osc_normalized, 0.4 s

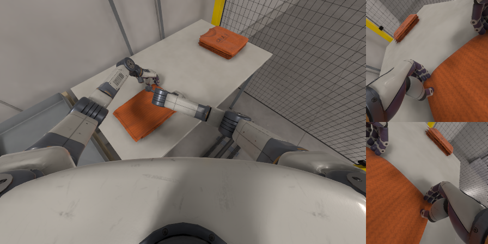R 550 46 850, 3 -2 -100, 82 -57 3, 27, tips 15 26 125, 21 68 125, 4 68 126, -13 68 122, -28 70 109. L 703 195 850, 2 -2 -100, -61 79 -3, 27, tips 15 -26 124, 21 -68 125, 4 -67 126, -12 -68 121, -28 -70 109. Base. Head 0 63. Camera 113 0 1469, 45 0 -89, 0 -100 0

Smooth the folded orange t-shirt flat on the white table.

[0.004, 0.000, -0.006, 0.000, 0.000, 0.000, 0.45, 0.000, 0.000, 0.000, 0.000, 0.000, 0.000, 0.000, 0.000, 0.000, 0.000, 0.000, 0.000, 0.000, 0.000, 0.000, 0.000, -0.001, -0.010, 0.000, 0.000, 0.000, 0.44, 0.000, 0.000, 0.000, 0.000, 0.000, 0.000, 0.000, 0.000, 0.000, 0.000, 0.000, 0.000, 0.000, 0.000, 0.000, 0.000, 0.000, 0.000, 0.000, 0.000]
